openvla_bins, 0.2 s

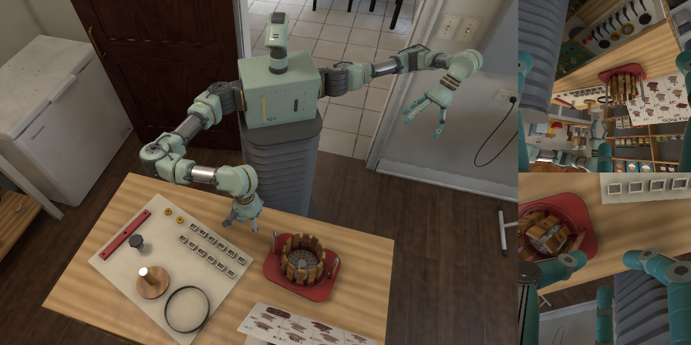R -28 159 1123, 9 58 81, -34 -74 58, 42, tips 0 -29 147, 25 15 146, -25 14 147. L 574 -183 1231, -45 74 50, 82 56 -9, 142, tips 0 82 147, 71 -41 147, -71 -41 147. Base. Camera 1279, -4 -58 -81

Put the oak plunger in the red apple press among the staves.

85 145 129 128 127 129 76 128 128 128 128 128 128 128 128 128 128 128 128 128 128 128 255 128 128 128 128 128 128 128 128 128 128 128 128
